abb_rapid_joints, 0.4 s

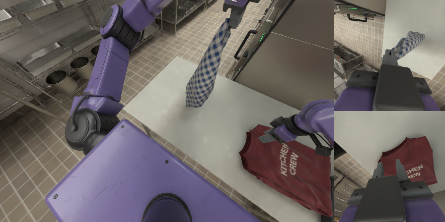R joints 76 60 107 114 -53 -120 23, 463 -237 194, 0 0 -100, 94 -34 0, 36. L joints 110 29 112 84 -52 -129 8, 567 108 501, 50 -6 -87, -87 3 -50, 2. Torso joints 829. Base. Head 36 62. Camera 103 38 676, 38 28 -88, 59 -81 0
T_ROB_R: MoveAbsJ [75.8,59.9,107.5,113.9,-53.5,-120.3,23.4], vmax, fine, tool0;
T_ROB_R: g_MoveTo 36.3;
T_ROB_L: MoveAbsJ [110.3,28.6,111.6,84.5,-51.5,-129.2,8.4], vmax, fine, tool0;
T_ROB_L: g_MoveTo 1.8;
Set_torso [828.8];
Set_base [0.0,0.0,0.0];
Set_head [36.0,61.9];

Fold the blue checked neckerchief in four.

T_ROB_R: MoveAbsJ [75.4,60.6,107.6,114.5,-53.6,-120.1,23.2], vmax, fine, tool0;
T_ROB_L: MoveAbsJ [110.3,28.2,111.6,84.3,-51.8,-128.8,8.0], vmax, fine, tool0;
T_ROB_L: g_MoveTo 0.0;
Set_head [35.9,62.0];
